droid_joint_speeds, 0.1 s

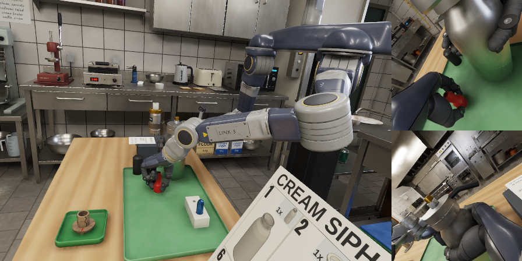R joints 87 19 -120 99 33 -7 66, 482 20 957, 28 94 -18, 96 -28 2, 61, tips 16 11 124, 21 92 126, 5 83 125, -13 89 121, -28 97 106. L joints 39 74 -107 79 84 -34 -11, 544 94 863, 0 0 -100, -63 78 0, 18, tips 16 -32 123, 24 -66 125, 6 -64 124, -10 -40 61, -21 -39 55. Torso joints 623. Base. Camera 664 758 1266, -30 -90 -30, -95 29 9

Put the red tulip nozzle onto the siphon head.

[0.01, 0.00, -0.02, 0.00, 0.00, 0.00, 0.00, 0.51, 0.000, 0.000, 0.000, 0.000, 0.000, 0.000, 0.000, 0.000, 0.000, 0.000, 0.000, 0.000, 0.000, 0.000, 0.000, 0.05, 0.21, -0.03, 0.28, -0.42, -0.02, 0.87, 0.97, -0.010, 0.022, 0.023, -0.005, -0.015, 0.010, 0.003, -0.007, 0.011, 0.000, 0.001, -0.011, -0.005, -0.001, -0.016, 0.001, 0.000, 0.000, 0.00]
